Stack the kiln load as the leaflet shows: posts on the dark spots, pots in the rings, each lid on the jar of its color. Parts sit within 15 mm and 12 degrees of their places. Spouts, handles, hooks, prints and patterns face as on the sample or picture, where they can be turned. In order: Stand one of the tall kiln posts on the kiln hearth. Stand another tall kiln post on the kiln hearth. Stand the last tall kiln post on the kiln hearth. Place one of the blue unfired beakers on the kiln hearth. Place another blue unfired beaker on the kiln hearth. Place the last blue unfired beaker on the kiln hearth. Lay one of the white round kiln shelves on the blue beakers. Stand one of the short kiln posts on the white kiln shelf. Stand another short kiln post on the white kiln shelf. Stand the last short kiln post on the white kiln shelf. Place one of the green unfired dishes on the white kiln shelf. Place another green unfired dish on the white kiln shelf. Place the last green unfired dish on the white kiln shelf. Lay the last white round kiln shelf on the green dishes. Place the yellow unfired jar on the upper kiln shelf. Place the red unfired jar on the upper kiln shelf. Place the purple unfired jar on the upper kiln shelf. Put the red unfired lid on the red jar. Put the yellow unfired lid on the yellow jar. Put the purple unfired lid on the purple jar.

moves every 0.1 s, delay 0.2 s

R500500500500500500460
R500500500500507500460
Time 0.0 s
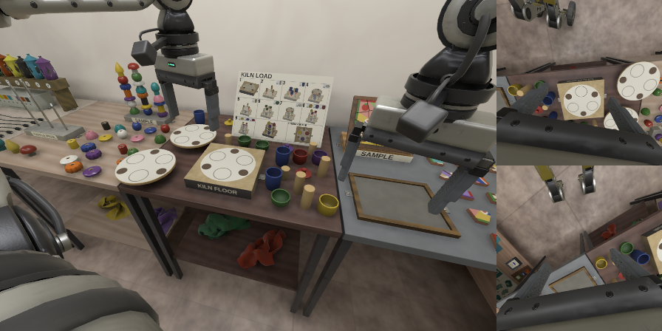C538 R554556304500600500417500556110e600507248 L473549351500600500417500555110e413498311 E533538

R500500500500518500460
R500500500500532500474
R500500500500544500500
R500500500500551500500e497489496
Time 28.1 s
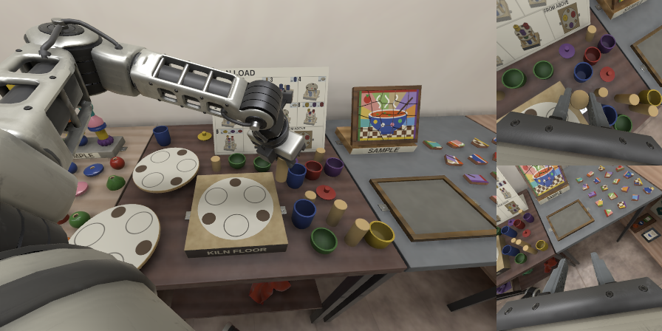C542 R624548253516577562597500474044e608546158 L520584347534586537574500433030e431523331 E532543

L449502508e450510471
L456506507
L470510505
L484511502
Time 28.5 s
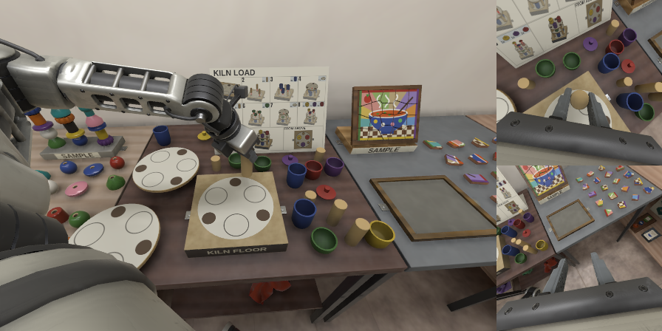C542 R624548253516577562597500474044e609546158 L498584350534586537574500433030e409527319 E532543

L494507501
hold
hold
hold
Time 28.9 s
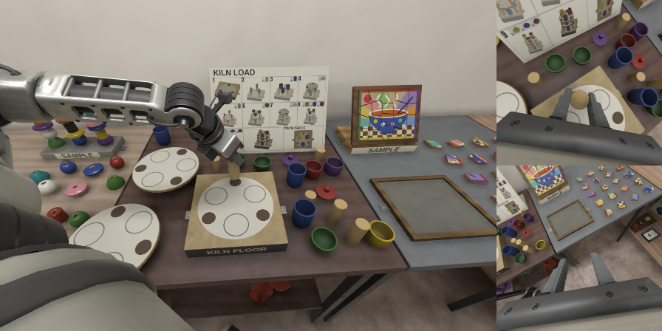C542 R624548253517577562597500474044e609546158 L494587351534587537574500433030e406529317 E532543

L500505501
L500511501
L500513500
L501511500
L501508500
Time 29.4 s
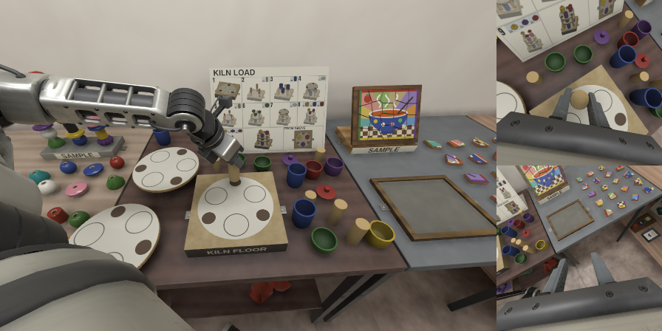C542 R624548253517577562597500474044e609546158 L494591351534587537574500433030e406530317 E532543

L500504500
hold
L500500500
hold
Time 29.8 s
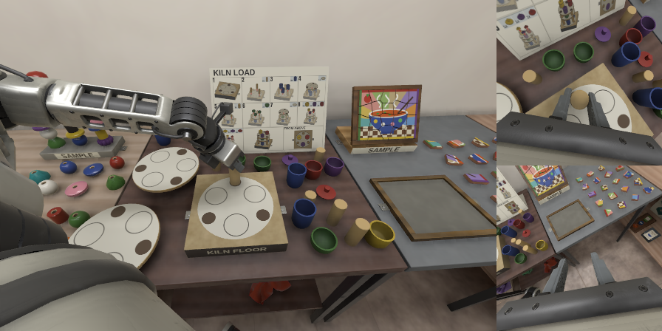C542 R624548253517577562597500474044e609546158 L494594351534587537574500433030e407530318 E532543

L500500500
L500500500500500500516
hold
hold
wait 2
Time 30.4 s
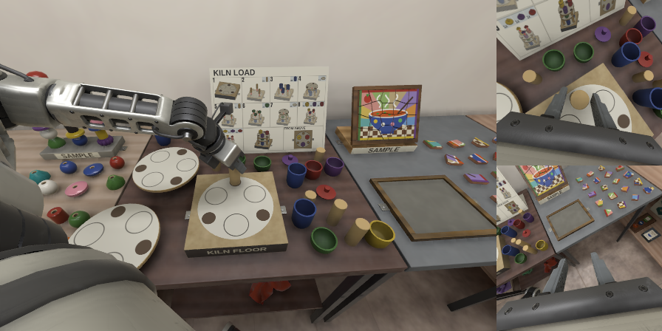C542 R624548253517577562597500474044e609546158 L494594351534587537574500433046e407530318 E532543

hold
L499494499
L499485498
L499473496
L500463494
L505461492
